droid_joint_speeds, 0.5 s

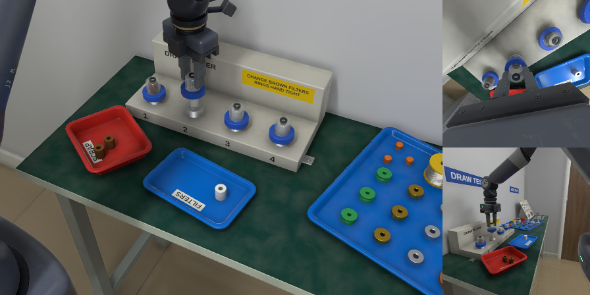R joints -1 53 65 0 61 -167, 617 9 129, 1 0 -100, -21 -98 -1, 30. Torso joints 537. Base. Camera -19 -460 722, 60 37 -71, 53 -85 0

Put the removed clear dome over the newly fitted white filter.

[0.00, 0.10, 0.02, 0.00, -0.12, 0.00, 0.75, 0.000, 0.000, 0.000, 0.000]
